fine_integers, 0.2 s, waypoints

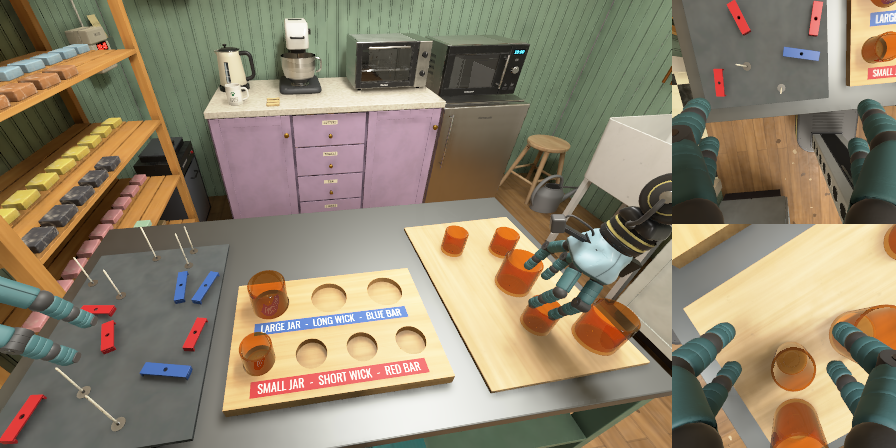R 479 -384 123, 15 35 -92, 92 -40 0, 76, tips 19 -46 131, 19 46 131, -19 46 131, -19 -46 131. L 322 319 266, 21 0 -98, 0 -100 0, 112, tips 19 66 131, 19 -66 131, -19 -66 131, -19 66 131. Base. Camera 138 -4 548, 78 -3 -62, -4 -100 0
47936,-38379,12271,-24180,-15778,-4761,7591,1904,-4590,13085,1857,4621,13131,-1857,4600,13133,-1857,-4625,13136,32154,31921,26616,31219,-58,3314,11170,1857,6610,13105,1857,-6607,13105,-1857,-6607,13105,-1857,6612,13102,0,0,0

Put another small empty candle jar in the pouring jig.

47614,-41619,12097,-24318,-15724,-4703,7604,1904,-4570,13086,1857,4681,13123,-1857,4683,13122,-1857,-4677,13136,32165,31923,26612,31225,-58,3313,11170,1857,6610,13104,1857,-6607,13105,-1857,-6607,13105,-1857,6614,13101,-24,20,0
